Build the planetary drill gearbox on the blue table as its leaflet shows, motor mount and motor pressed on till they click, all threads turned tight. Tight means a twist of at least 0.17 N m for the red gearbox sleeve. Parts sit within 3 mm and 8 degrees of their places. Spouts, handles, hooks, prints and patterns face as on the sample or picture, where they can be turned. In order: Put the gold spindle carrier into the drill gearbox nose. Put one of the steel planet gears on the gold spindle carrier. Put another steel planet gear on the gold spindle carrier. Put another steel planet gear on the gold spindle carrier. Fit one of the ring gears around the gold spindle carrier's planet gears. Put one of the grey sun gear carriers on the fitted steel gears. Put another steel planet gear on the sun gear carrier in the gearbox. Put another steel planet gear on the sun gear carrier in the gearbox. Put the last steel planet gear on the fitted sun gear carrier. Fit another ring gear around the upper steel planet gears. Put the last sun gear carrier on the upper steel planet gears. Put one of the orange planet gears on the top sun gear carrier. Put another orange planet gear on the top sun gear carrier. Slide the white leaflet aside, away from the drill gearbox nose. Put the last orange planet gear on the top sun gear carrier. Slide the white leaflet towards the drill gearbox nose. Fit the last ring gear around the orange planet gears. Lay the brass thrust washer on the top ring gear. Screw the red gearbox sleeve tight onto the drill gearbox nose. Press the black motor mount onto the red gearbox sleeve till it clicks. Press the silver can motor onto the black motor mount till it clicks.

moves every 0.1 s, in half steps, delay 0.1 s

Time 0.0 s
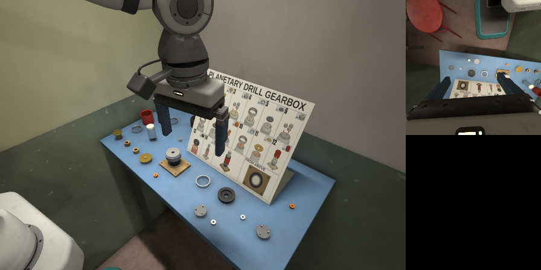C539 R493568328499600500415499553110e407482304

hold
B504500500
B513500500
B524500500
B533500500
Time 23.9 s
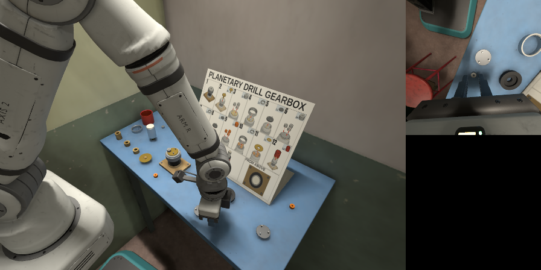C539 R503641329500600500525500597024e459500325

R502516501
R502524501
R501526503
R499522502
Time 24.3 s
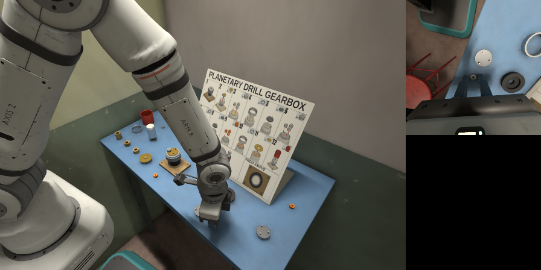C539 R503644329500600500525500597024e462502325

R500514500
R500508500
hold
R500502500500500500485
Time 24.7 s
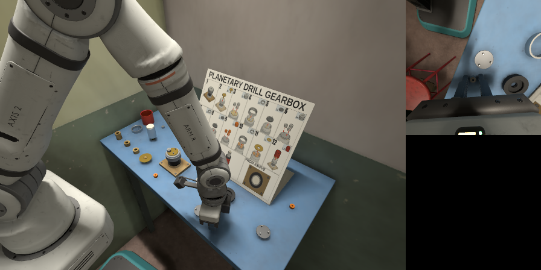C539 R503648329500600500525500597024e464504326

hold
hold
hold
hold
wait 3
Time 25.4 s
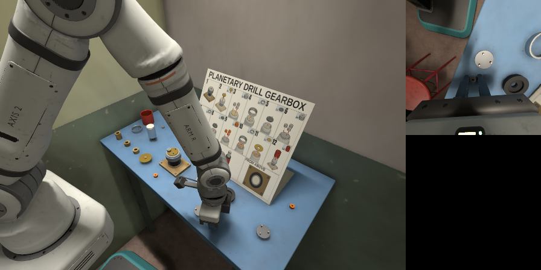C539 R503648329500600500525500597015e464504326

hold
hold
R498496499500500500496
R498482499
R496460507500494500500
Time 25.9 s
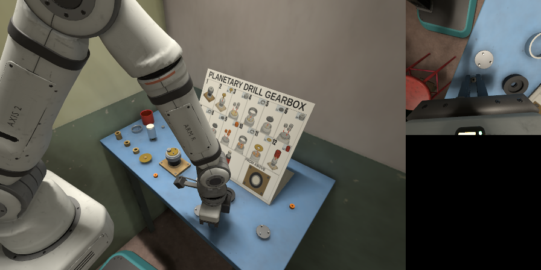C539 R503647329500600500525500597013e464504326

R491436518500486500500
R481430540499476502500
R467440567499466502500
R458456586500462500500
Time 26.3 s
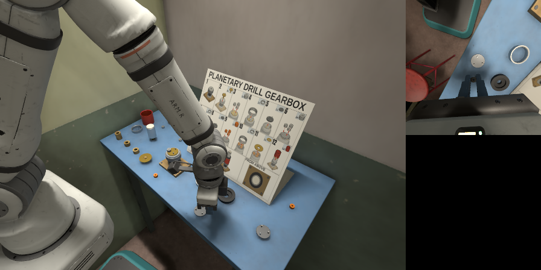C539 R500634335500600500513500599013e454497327

R452466595500460500500
R453472598502460501500
R453474598502460501500
R452474599502460501500
